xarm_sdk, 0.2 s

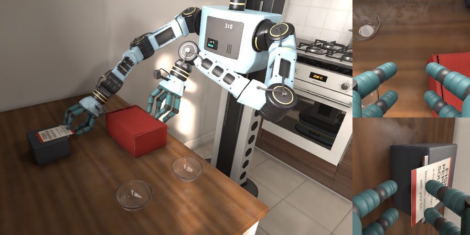R 718 -143 78, 76 0 -65, 65 0 76, 30, tips 18 -23 131, 19 23 131, -19 23 131, -19 -23 131. L 513 113 193, 53 -2 -85, -5 -100 0, 31, tips 19 24 131, 19 -23 131, -19 -24 131, -19 24 131. Base. Camera 949 720 588, -57 -67 -48, -78 62 6
right.set_servo_cartesian([717.6, -143.1, 78.4, 130.2, 0.1, 90.2])
right.set_gripper_position(229)
right.move_thumb(18.3, -23.1, 131.1)
right.move_index(18.6, 23.3, 131.0)
right.move_middle(-18.6, 23.2, 131.3)
right.move_ring(-18.6, -23.3, 131.4)
left.set_servo_cartesian([513.1, 112.9, 192.8, -179.7, -32.2, -3.2])
left.set_gripper_position(238)
left.move_thumb(19.0, 24.0, 131.1)
left.move_index(18.6, -23.5, 131.1)
left.move_middle(-18.6, -23.9, 131.2)
left.move_ring(-18.6, 23.6, 131.1)
base.move(0.0, 0.0, 0.0)

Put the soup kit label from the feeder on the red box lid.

right.set_servo_cartesian([723.2, -144.0, 79.5, 130.1, 0.1, 90.2])
right.set_gripper_position(228)
right.move_index(18.6, 23.3, 130.9)
right.move_middle(-18.6, 23.3, 131.3)
right.move_ring(-18.6, -22.6, 131.4)
left.set_servo_cartesian([513.0, 112.9, 192.9, -179.7, -32.2, -3.2])
left.set_gripper_position(236)
left.move_thumb(18.9, 23.5, 131.3)
left.move_index(18.6, -23.8, 131.2)
left.move_middle(-18.6, -24.5, 131.4)
left.move_ring(-18.6, 24.2, 131.4)
base.move(-0.1, 0.1, 0.0)
